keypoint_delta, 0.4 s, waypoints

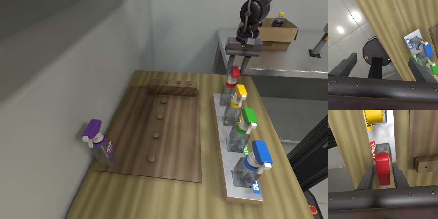R 275 352 570, 0 100 0, -99 0 17, 38. L 363 176 52, 0 100 0, -74 0 67, 110. Base. Camera 562, -1 70 71, 100 2 0

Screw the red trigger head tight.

R500501500501501500501501499 L500500500500501501500500500 B500500500
